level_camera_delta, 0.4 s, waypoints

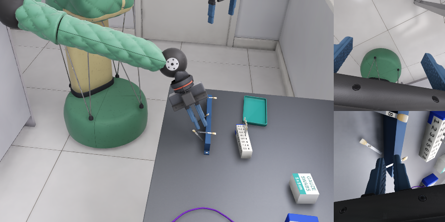R 125 705 822, 45 80 -39, 89 -43 14, 13. L 223 543 1267, 0 100 0, -73 0 -69, 110. Camera 755, 2 62 78, 100 -3 0

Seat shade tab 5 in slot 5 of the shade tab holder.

R488523508470465539500 L500500500
